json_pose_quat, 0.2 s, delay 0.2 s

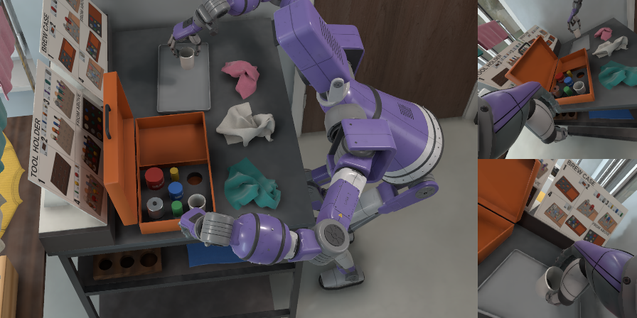R 527 -346 933, 0 0 -100, 99 -16 0, 45, tips 15 16 124, 24 76 125, 7 76 126, -10 42 56. L 538 374 982, 0 0 -100, -50 87 1, 32, tips 15 -23 124, 21 -70 126, 4 -70 125, -12 -70 122. Base. Camera 523 1233 2507, -6 -58 -81, -99 12 -2
{"right": {"position": [0.527, -0.346, 0.933], "rotation": [0.003, 0.762, 0.647, -0.001], "gripper": 0.045, "thumb": [0.015, 0.016, 0.124], "index": [0.024, 0.076, 0.125], "middle": [0.007, 0.076, 0.126], "ring": [-0.010, 0.042, 0.056]}, "left": {"position": [0.538, 0.374, 0.982], "rotation": [0.001, 0.259, -0.966, -0.003], "gripper": 0.032, "thumb": [0.015, -0.023, 0.124], "index": [0.021, -0.070, 0.126], "middle": [0.004, -0.070, 0.125], "ring": [-0.012, -0.070, 0.122]}, "base": [0.000, 0.000, 0.000]}

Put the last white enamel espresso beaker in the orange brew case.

{"right": {"position": [0.531, -0.269, 0.933], "rotation": [0.000, 0.720, 0.694, -0.001], "gripper": 0.030, "thumb": [0.016, 0.029, 0.122], "index": [0.024, 0.070, 0.125], "middle": [0.006, 0.070, 0.124]}, "left": {"position": [0.538, 0.373, 0.982], "gripper": 0.031, "thumb": [0.015, -0.024, 0.124], "ring": [-0.012, -0.071, 0.122]}}
